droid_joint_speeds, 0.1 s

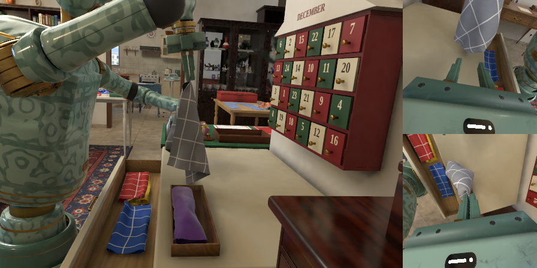R joints 130 14 -83 95 150 -124 37, 482 -12 1099, 17 -1 -98, 98 0 17, 3. L joints 62 64 -64 105 151 -61 -64, 488 170 867, 0 -91 -42, -100 1 -1, 38. Torso joints 224. Base. Camera 414 -885 1118, 12 97 -21, 99 -11 6

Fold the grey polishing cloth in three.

[0.00, 0.00, 0.00, 0.00, 0.00, 0.00, 0.00, 0.95, 0.00, 0.00, 0.00, 0.00, 0.00, 0.00, 0.00, 0.66, 0.000, 0.000, 0.000, 0.00]
